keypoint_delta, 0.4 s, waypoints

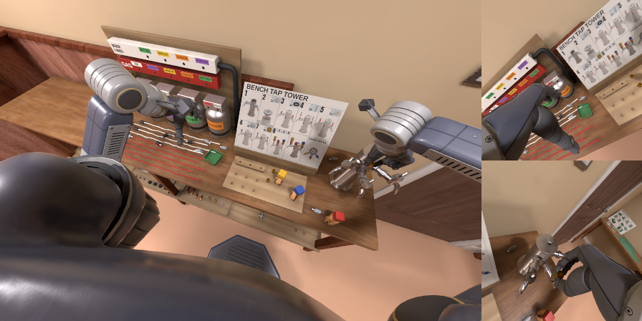R 415 435 267, -1 100 0, 98 0 21, 9, tips 15 35 124, 24 58 125, 6 60 125, -10 43 56, -22 42 51. L -161 375 358, 0 100 0, -34 0 -94, 96, tips 15 12 123, 21 -106 124, 4 -106 125, -13 -107 122, -28 -104 102. Base. Camera 1506, 0 85 53, 100 0 0

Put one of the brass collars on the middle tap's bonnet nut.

R547525473511501502493501499t501511497i499495498m500496498r500500500l501499501 L500500500499501501499501501 B500499500
